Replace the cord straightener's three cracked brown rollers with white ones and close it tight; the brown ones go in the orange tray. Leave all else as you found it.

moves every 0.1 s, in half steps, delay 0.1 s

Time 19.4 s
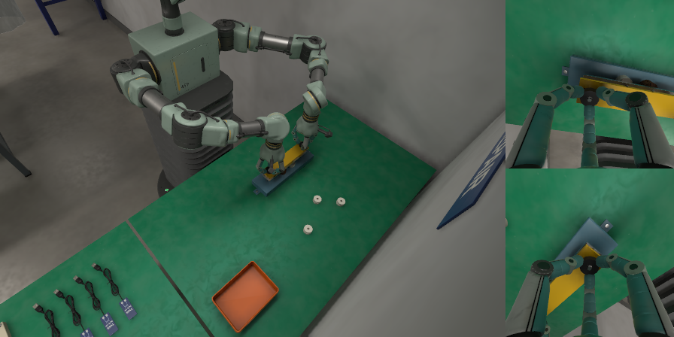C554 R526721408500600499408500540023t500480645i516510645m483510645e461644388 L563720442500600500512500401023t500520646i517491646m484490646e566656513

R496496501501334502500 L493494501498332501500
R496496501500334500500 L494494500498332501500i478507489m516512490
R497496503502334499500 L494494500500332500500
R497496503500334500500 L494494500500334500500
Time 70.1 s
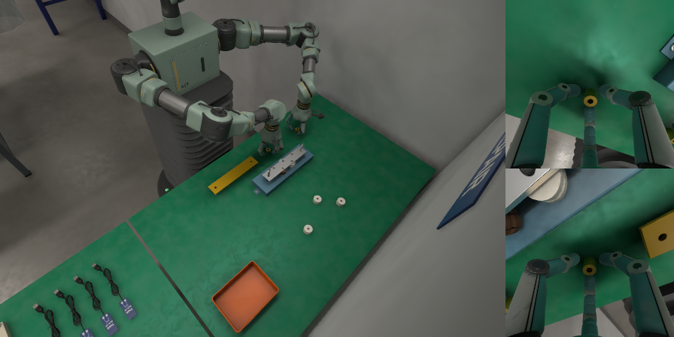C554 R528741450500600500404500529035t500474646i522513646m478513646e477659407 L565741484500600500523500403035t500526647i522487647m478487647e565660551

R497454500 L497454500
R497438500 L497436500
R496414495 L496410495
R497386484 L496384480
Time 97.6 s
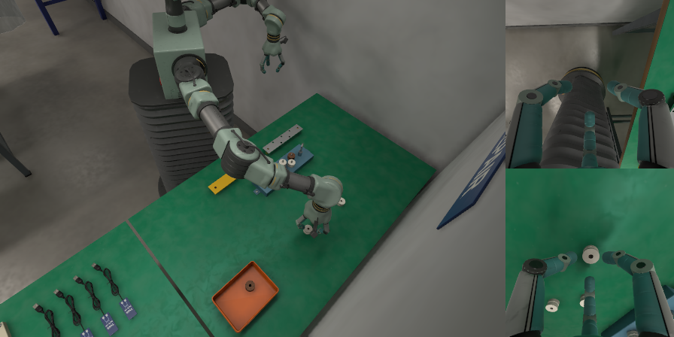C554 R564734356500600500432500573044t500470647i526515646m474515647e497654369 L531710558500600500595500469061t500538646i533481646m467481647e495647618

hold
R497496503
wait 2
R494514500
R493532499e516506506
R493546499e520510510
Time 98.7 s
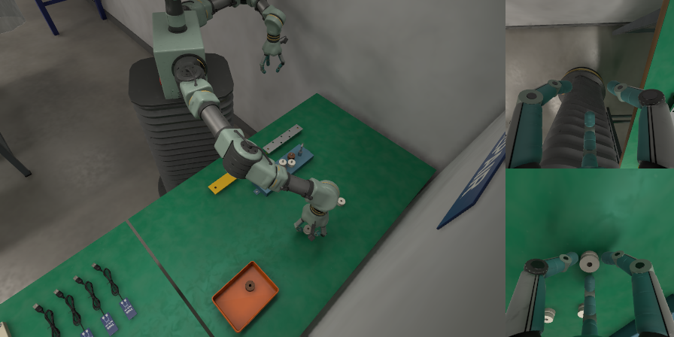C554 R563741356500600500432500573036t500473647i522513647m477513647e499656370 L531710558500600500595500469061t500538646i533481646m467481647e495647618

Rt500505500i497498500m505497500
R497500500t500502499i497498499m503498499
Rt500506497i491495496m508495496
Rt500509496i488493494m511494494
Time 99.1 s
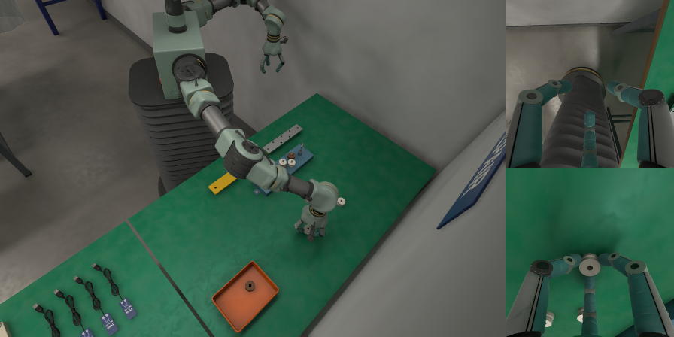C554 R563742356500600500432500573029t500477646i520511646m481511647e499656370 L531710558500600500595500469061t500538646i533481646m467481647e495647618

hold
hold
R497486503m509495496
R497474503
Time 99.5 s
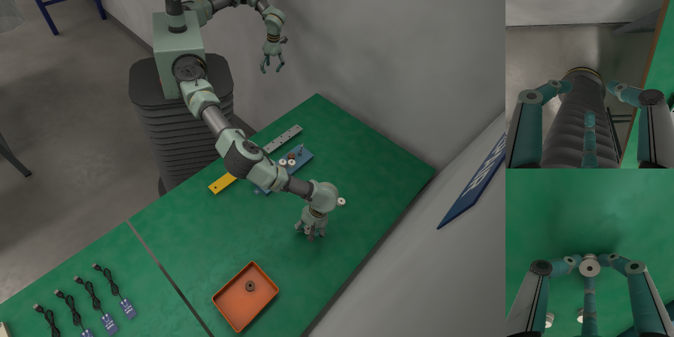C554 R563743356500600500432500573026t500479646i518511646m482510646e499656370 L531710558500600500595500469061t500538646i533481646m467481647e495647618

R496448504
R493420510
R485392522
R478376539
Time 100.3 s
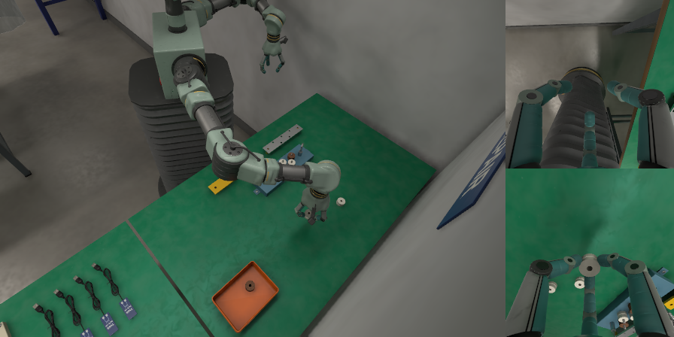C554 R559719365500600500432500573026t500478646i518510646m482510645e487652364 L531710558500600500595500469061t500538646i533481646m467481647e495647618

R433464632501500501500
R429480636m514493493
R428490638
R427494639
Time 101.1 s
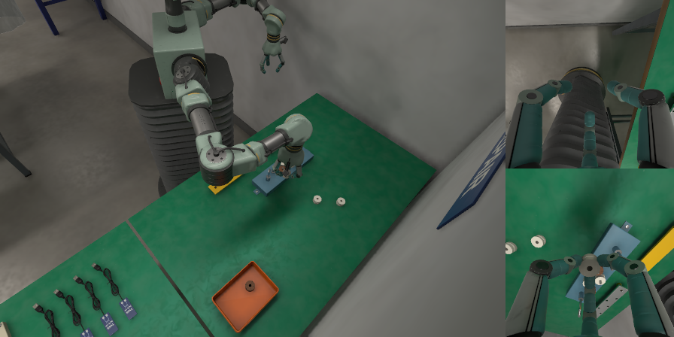C554 R539713404500600500432501573025t500479645i518510646m482510645e483653363 L531710558500600500595500469061t500538646i533481646m467481647e495647618

R453556587e537490515 Le500502497
R469564558i485490492e533494511
R481550529e522496509
R491530513
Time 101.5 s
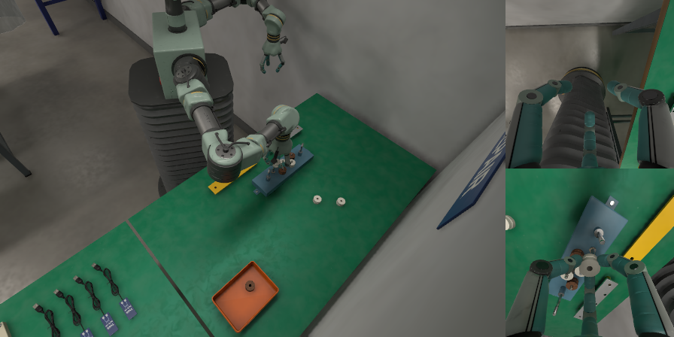C554 R533721417500600500432500573025t500479645i518510646m482510645e488652364 L531710558500600500595500469061t500538646i533481646m467481647e495647618

Rt500509497i487492494m511494495
Rt500507497i490493495m508495496
hold
hold
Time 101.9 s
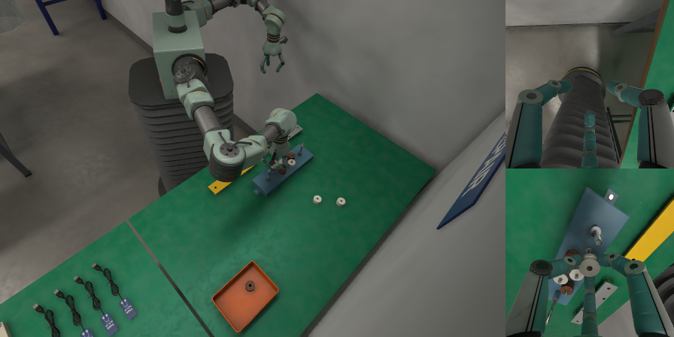C554 R532724418500600500432500573026t500478646i518510646m482510646e488652365 L531710558500600500595500469061t500538646i533481646m467481647e495647618

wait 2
R499506501
R499514501499498499500
R499518501
R497518500
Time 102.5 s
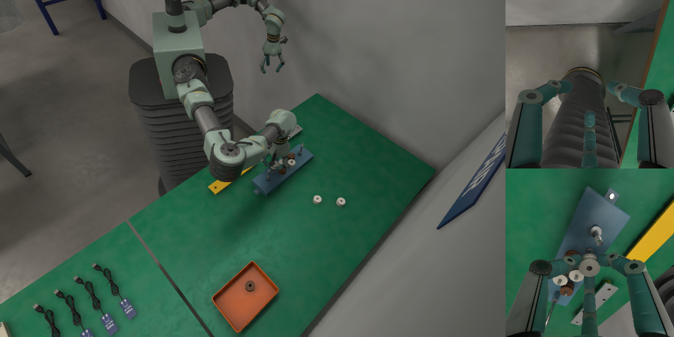C554 R532726418500600500432500573026t500478646i518510646m482510646e489652365 L531710558500600500595500469061t500538646i533481646m467481647e495647618

R499516501
R497516500
hold
Rt500509496i488493494m509495496
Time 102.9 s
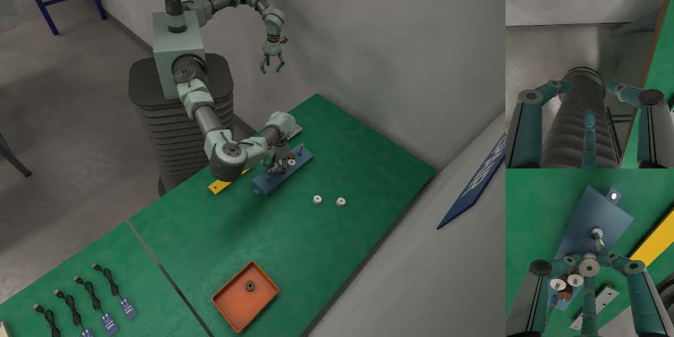C554 R532729418500600500431500573026t500478646i518510646m482510645e489653365 L531710558500600500595500469061t500538646i533481646m467481647e495647618

hold
Rt500509497
hold
hold
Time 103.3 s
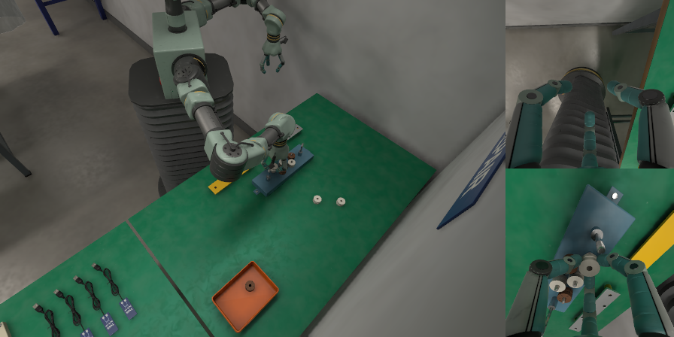C554 R532729418500600500431500573026t500478646i518510646m482510646e489653365 L531710558500600500595500469061t500538646i533481646m467481647e495647618

R497508503
R497518503
R497526500
R497528500t500507497i491495496m507496497
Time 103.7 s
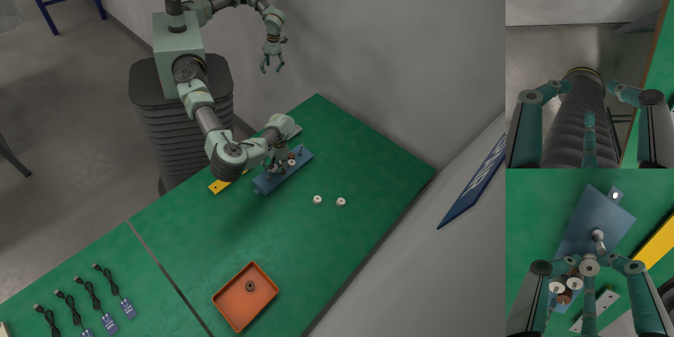C554 R532731418500600500431500573026t500478646i518510646m482510646e490653365 L531710558500600500595500469061t500538646i533481646m467481647e495647618

R497520500t500502499i497498499m502499499
Rt500499500i501500500m499500500
Rt500498500i502501500m498501500
R499500501t500497500i503501500m497502500
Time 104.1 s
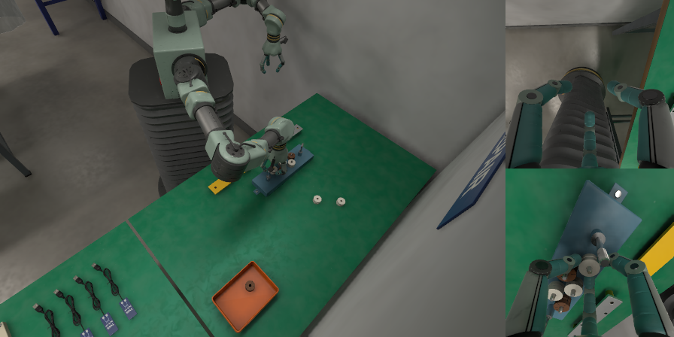C554 R532734418500600500431500573029t500476646i520511646m481510646e490654365 L531710558500600500595500469061t500538646i533481646m467481647e495647618

Rt500496500i504502500m497502500
Rt500494500i506503500m495504500
Ri505503500m495503500
hold
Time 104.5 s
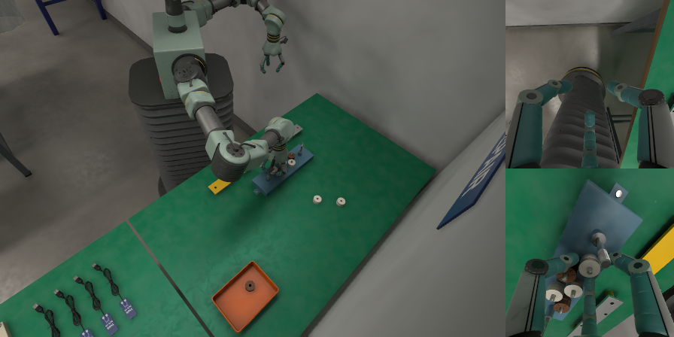C554 R532735418500600500431500573041t500471646i525513646m476514646e490654366 L531710558500600500595500469061t500538646i533481646m467481647e495647618

R496494502m498501501
R496478502i501501501m499501501
R496462502
R497448500i500501500
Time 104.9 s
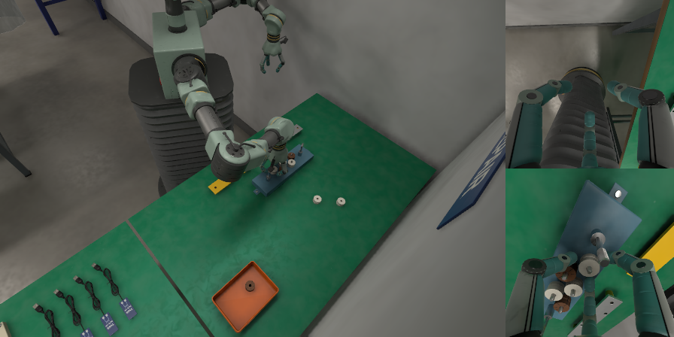C554 R532733418500600500431500573045t500470646i527515647m474515647e490653365 L531710558500600500595500469061t500538646i533481646m467481647e495647618

R499444501500498500500
R501436501500488500500
R507432501500472500500t500502500i498499500m502499500
R516438501500444500500t500503500i496497499m505497499
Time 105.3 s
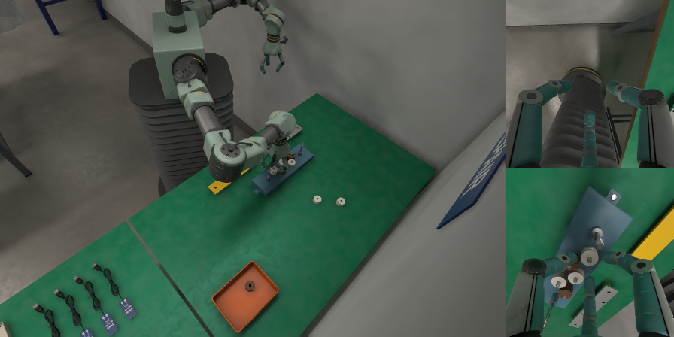C554 R533724418500600500428500570044t500470646i526515646m474515647e488652365 L531710558500600500595500469061t500538646i533481646m467481647e495647618

R524454500500420500500t500501501i499499501m501499500
R531472501500400500500t500504499i494497498m506496498
R534488501500390500500t500499500i501501500m499501500
R534502501500386500500i501501500
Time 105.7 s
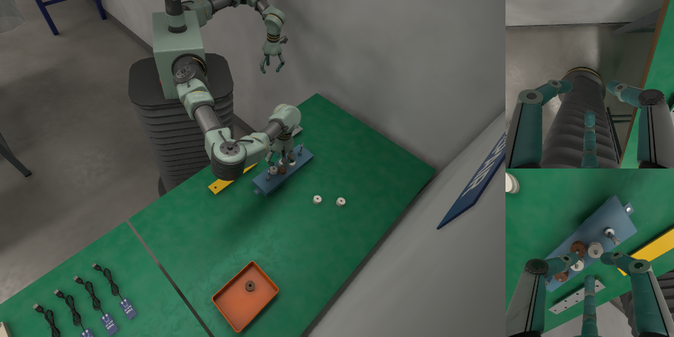C554 R537719418500600500406500533035t500473646i522513646m478512646e490651365 L531710558500600500595500469061t500538646i533481646m467481647e495647618

R534514501500388500500t500498501
R526532502499410499500
R516546501499438499500
R507554501499466499500
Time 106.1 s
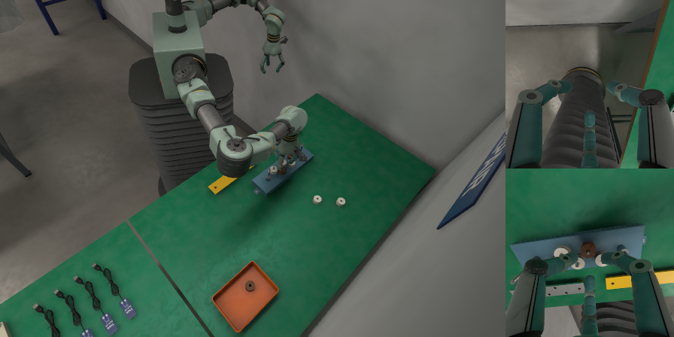C554 R541723418500600500401500484040t500471647i524514646m476514646e494650367 L531710558500600500595500469061t500538646i533481646m467481647e495647618

R501556501
R500550500
R499544501t500505499i497498500m503498500e514504508
R499530501i496498500m504498500e513502507
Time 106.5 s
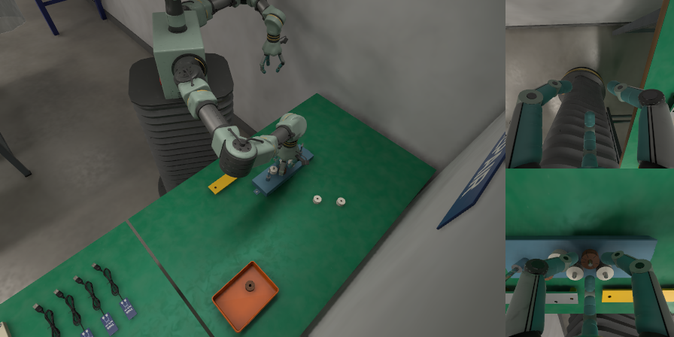C554 R542731418500600500403500477039t500472647i524514646m476514646e496652368 L531710558500600500595500469061t500538646i533481646m467481647e495647618

R497518503t500505500m504498500e510496507
R499508501t500504500i496498500m504498500
R497504500t500501500i499499500m501499500
Rt500503499i495497498m504497498
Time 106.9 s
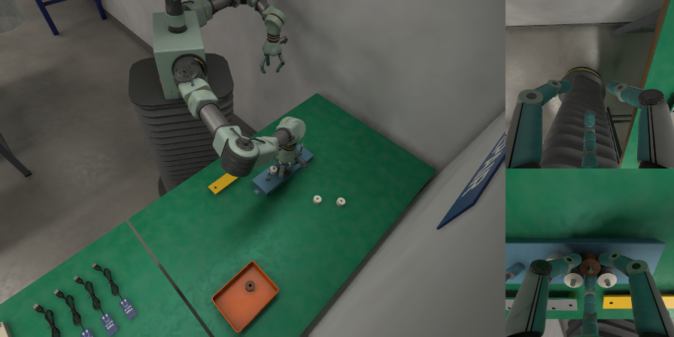C554 R542734418500600500403500477030t500477646i521512647m480512647e497652369 L531710558500600500595500469061t500538646i533481646m467481647e495647618

Rt500507497i490494495m510494495
Rt500512495i484491492m516491492
hold
hold
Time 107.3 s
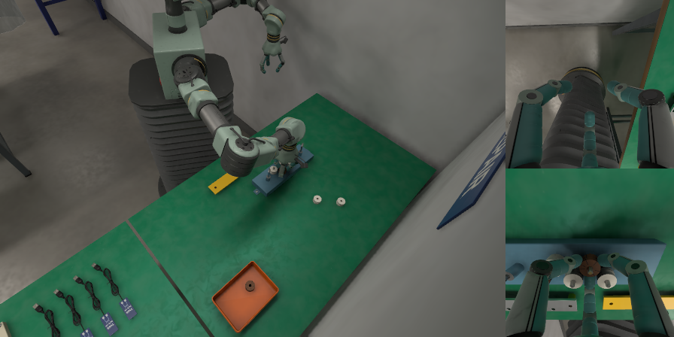C554 R542734418500600500403500477027t500479646i519511645m481510645e497652369 L531710558500600500595500469061t500538646i533481646m467481647e495647618

R497486503
R497474503
R497462503
R497456503
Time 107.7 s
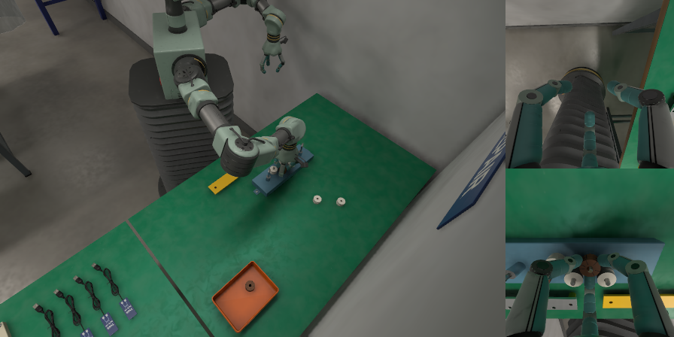C554 R542732418500600500403500477026t500479646i519511645m482510645e496651368 L531710558500600500595500469061t500538646i533481646m467481647e495647618

R496454502
R496452499
R494438489500502500500
R487424472500508500500
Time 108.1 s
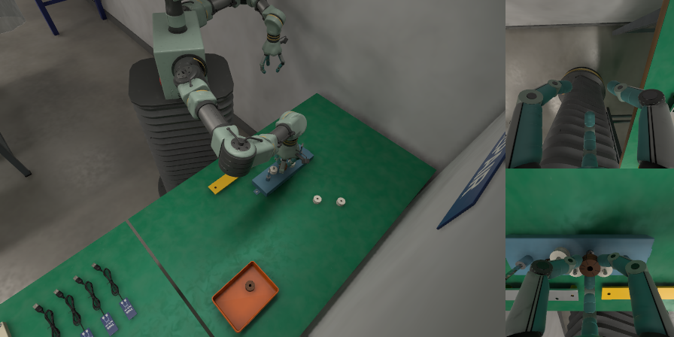C554 R542725418500600500403500477026t500479646i519511645m482510645e494650367 L531710558500600500595500469061t500538646i533481646m467481647e495647618

R475430436499516499500
R460446401497526500500
R449470372496532499500
R444486357496536499500
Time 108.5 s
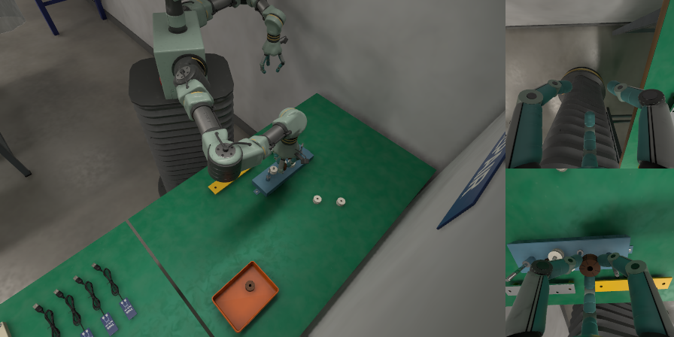C554 R538716406501600499401501487026t500479646i519511645m482510645e482654362 L531710558500600500595500469061t500538646i533481646m467481647e495647618

R443494352496536499500
R443496352494536497500
R443498352494538497500e398546490
R441498351494538497500e406538496
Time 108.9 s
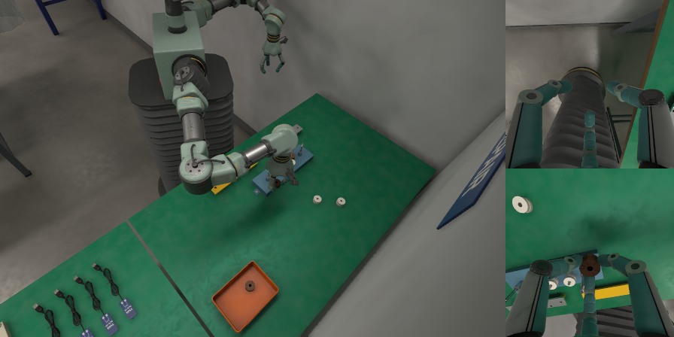C554 R530716384502600497400502506026t500479646i519511645m482510645e464663359 L531710558500600500595500469061t500538646i533481646m467481647e495647618

R441498348494538497500e414534499
R441498348494538497500
R441498348494536497500
R443496350494536497500
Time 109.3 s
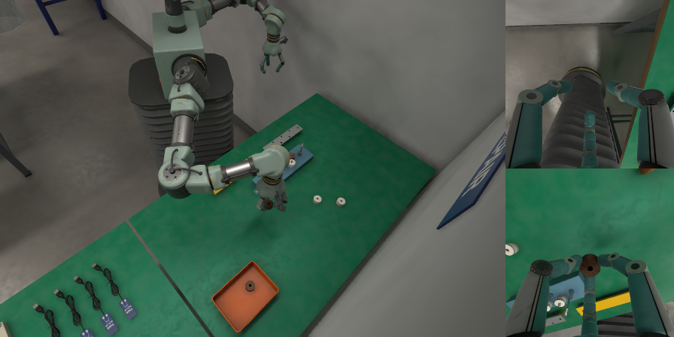C554 R522716362503600495403504525026t500479646i519511645m482510645e451667359 L531710558500600500595500469061t500538646i533481646m467481647e495647618

R441496351494536497500
R443496352494538495500
R441496351494538495500
R443496350494538495500t500511495m515493493
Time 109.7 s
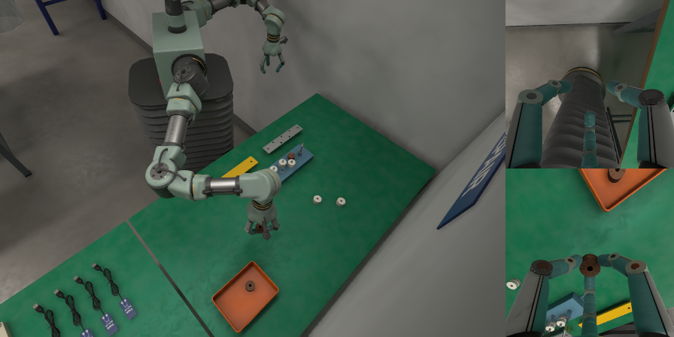C554 R514716339503600492410506542026t500479646i519511645m482510645e443667359 L531710558500600500595500469061t500538646i533481646m467481647e495647618

R443496350496536496500
R443498350496536496500
R443500352496536496500
R444506354494536495500
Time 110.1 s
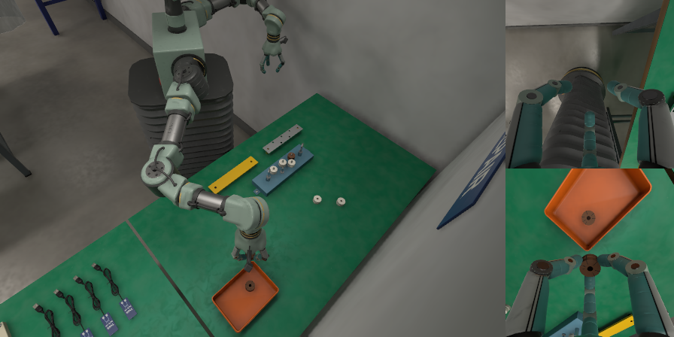C554 R506716317504599491419509558026t500479645i519511645m482511645e443665359 L531710558500600500595500469061t500538646i533481646m467481647e495647618

R449526366494534495500
R455550386494530495500
R468570419496520496500
R478576450497514497500
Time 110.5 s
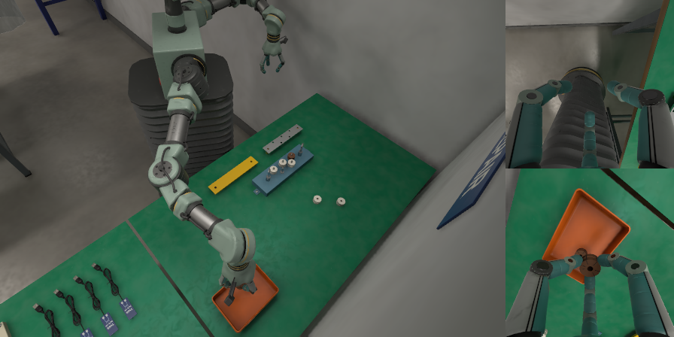C554 R499722299505599488430511570026t500479645i519511645m482511645e449665358 L531710558500600500595500469061t500538646i533481646m467481647e495647618

R490558475
hold
hold
hold
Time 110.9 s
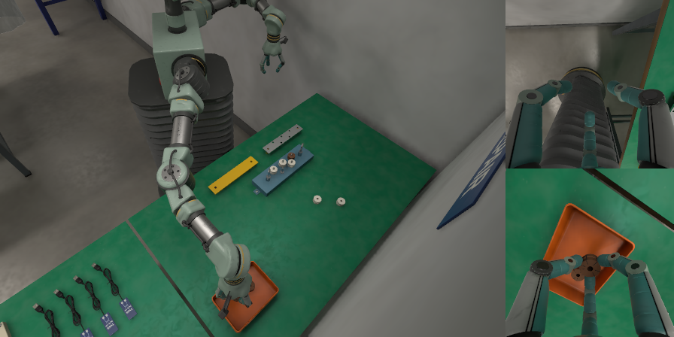C554 R498730295505599488432512572026t500479645i519511645m482511645e452667359 L531710558500600500595500469061t500538646i533481646m467481647e495647618

hold
hold
R498512496499498501500
R500528489
R501540487
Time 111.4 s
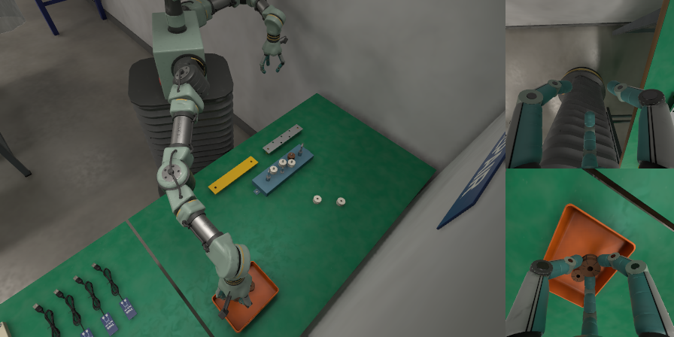C554 R498731295505599487432512572026t500479645i519511645m482511645e453668359 L531710558500600500595500469061t500538646i533481646m467481647e495647618

R500546492
R498544496
R497540500t500508496i489493495m511495495
R496528502499500499500t500503499i496498499m504498499
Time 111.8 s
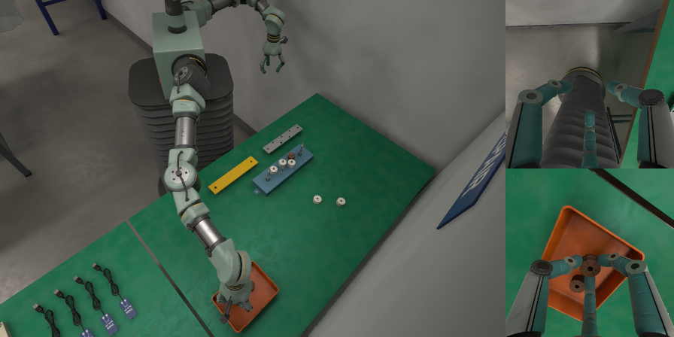C554 R498738293504599487431512572026t500479645i519511645m482511645e457670359 L531710558500600500595500469061t500538646i533481646m467481647e495647618

R496516502t500499500i501500500m499500500
Rt500498500i502501500m498501500
Rt500497500i502502500m497501500
R497498503t500497500i502502500m497502500
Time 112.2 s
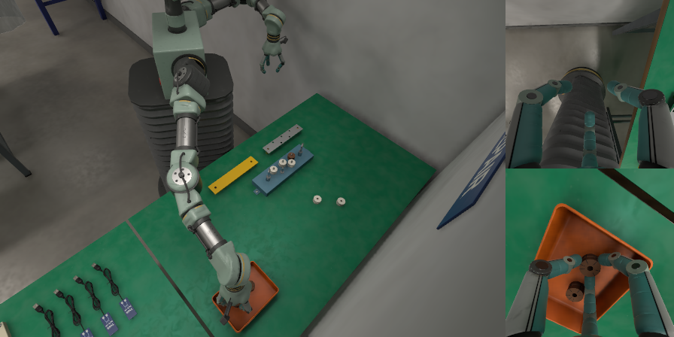C554 R498741293504599486431513572031t500477646i521512646m480512646e457671359 L531710558500600500595500469061t500538646i533481646m467481647e495647618

Rm498501500
Rt500498500m498501500
Rt500498500i502501500
R497492503t500498501m498501501e506508500
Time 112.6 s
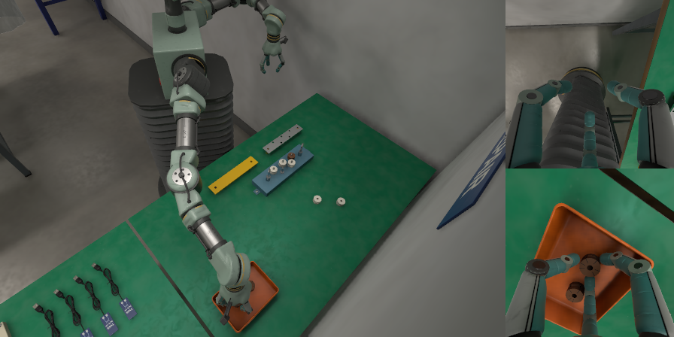C554 R498741293504599486431513572037t500474646i523513646m477513646e457671359 L531710558500600500595500469061t500538646i533481646m467481647e495647618

R497474503t500498501
R497454503
R497438503
R500432506
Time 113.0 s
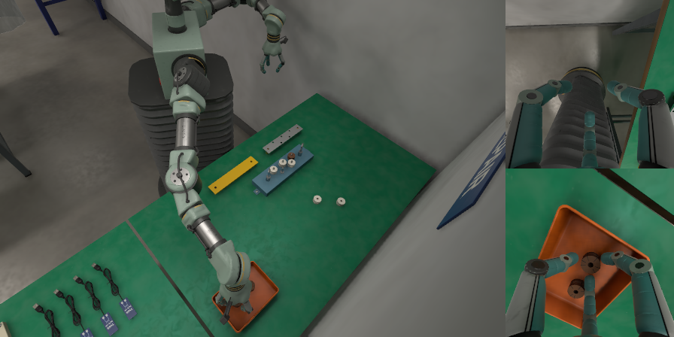C554 R498737293505599486431513572040t500472647i524514646m476514647e456670359 L531710558500600500595500469061t500538646i533481646m467481647e495647618

R512430519501494501500
R529434540500488503500t500498500i502501501m498501500
R552450567502480504500
R572468593502472504500t500498500e491494498
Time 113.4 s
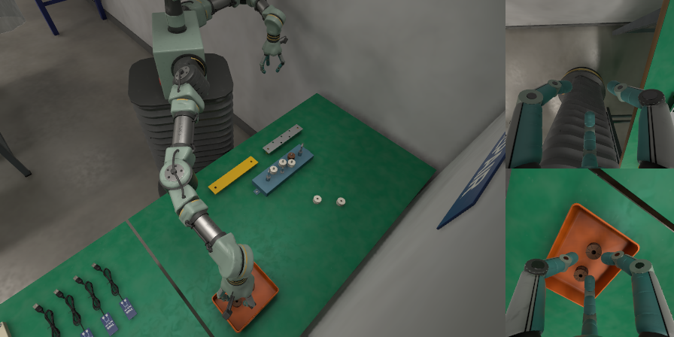C554 R502728297504599487428512569042t500471647i525515647m475514647e453666358 L531710558500600500595500469061t500538646i533481646m467481647e495647618

R587484612503466506500m499501500
R594492622503462506500
R597496625505462507500
R597496625506462505500
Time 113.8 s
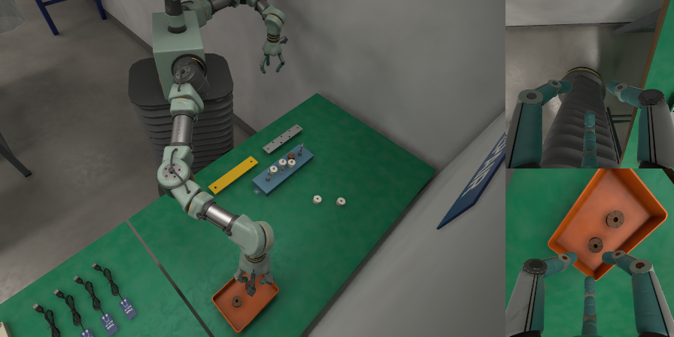C554 R515726313503599488417509555044t500470647i526515647m474515647e454665358 L531710558500600500595500469061t500538646i533481646m467481647e495647618

R597496625506462505500e557488500
R597496625504462504500
R597496625504462504500
R597496625504462504500
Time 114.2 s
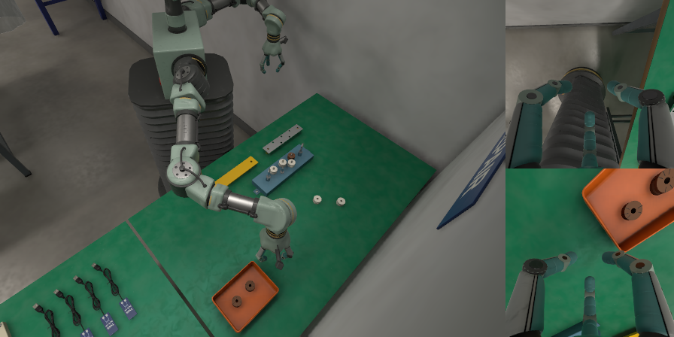C554 R530726331502600491408506538044t500470647i526515647m474515647e461663358 L531710558500600500595500469061t500538646i533481646m467481647e495647618

R597496625504460504500
R597496625506462503500
R597496625506462503500
R597496625506462503500
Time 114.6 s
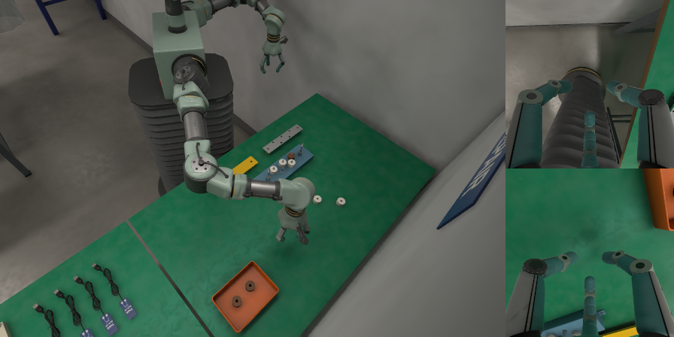C554 R545726350502600494402503519044t500470647i526515647m474515647e474658360 L531710558500600500595500469061t500538646i533481646m467481647e495647618

R597498625506462503500
R596498626506462503500
R596498626506462503500
R597498625506460503500
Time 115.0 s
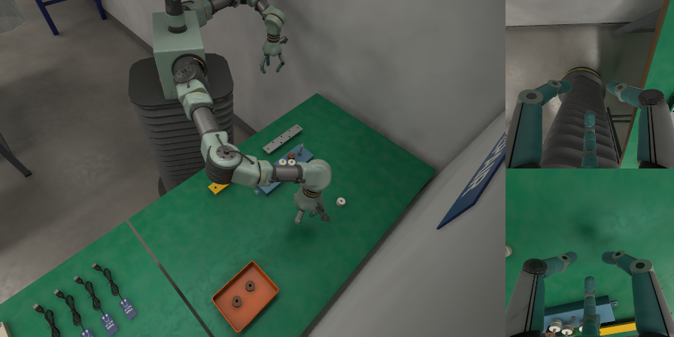C554 R559726368501600496400501500044t500470647i526515647m474515647e490652365 L531710558500600500595500469061t500538646i533481646m467481647e495647618

R594504622504462501500
R590514615504464501500
R569534590504472501500
R548550563503480500500
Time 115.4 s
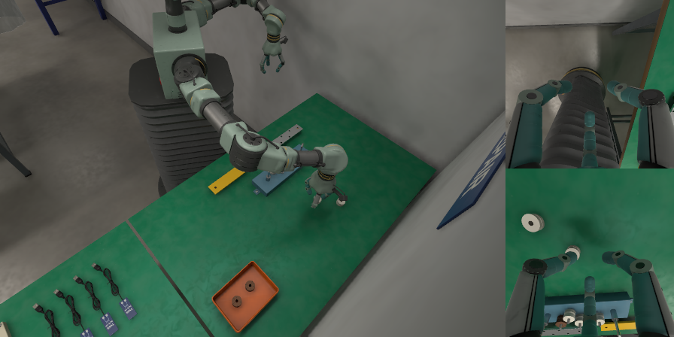C554 R573728385500600499402499481044t500470647i526515647m474515647e506650374 L531710558500600500595500469061t500538646i533481646m467481647e495647618

R523544534
R509528517
hold
R499500504
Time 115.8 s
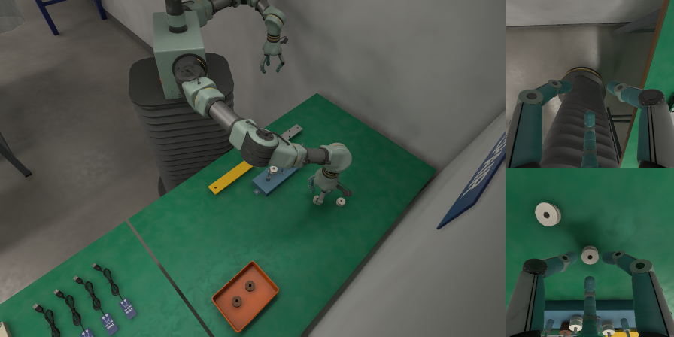C554 R577734389500600499403500477044t500470647i526515647m474515647e510652378 L531710558500600500595500469061t500538646i533481646m467481647e495647618

hold
hold
hold
R496514499
R494530497
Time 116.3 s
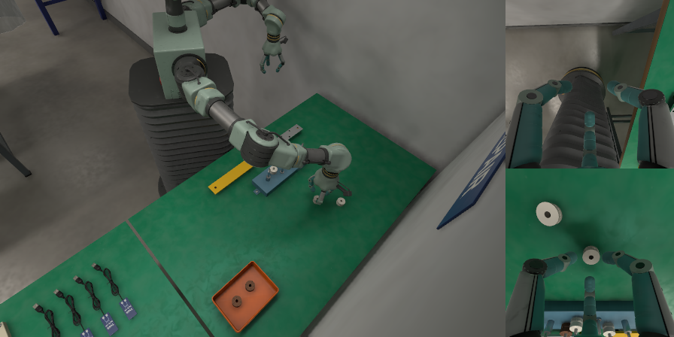C554 R577735389500600500403500477044t500470647i526515647m474515647e510652378 L531710558500600500595500469061t500538646i533481646m467481647e495647618

R494542497
R496540499t500505500i496497500m504498500
R497530500i495497500m505497500
Rt500505500i495497500
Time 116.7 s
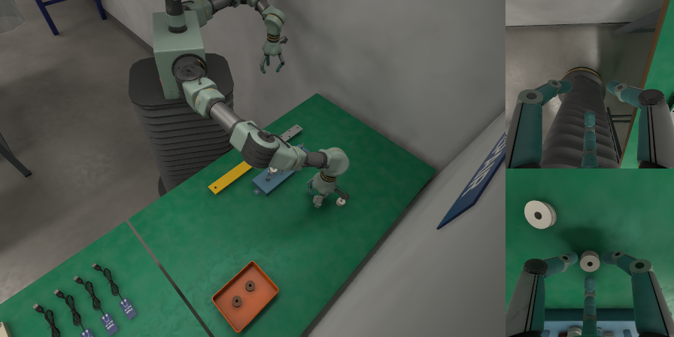C554 R576741388500600500403500477038t500473647i523513647m476514647e511655378 L531710558500600500595500469061t500538646i533481646m467481647e495647618

R497508500t500505500i495497500m505497500
Rt500501499i498499499m501499499
Rt500505498i494496497m506496497
Rt500509497i488493495m512493495
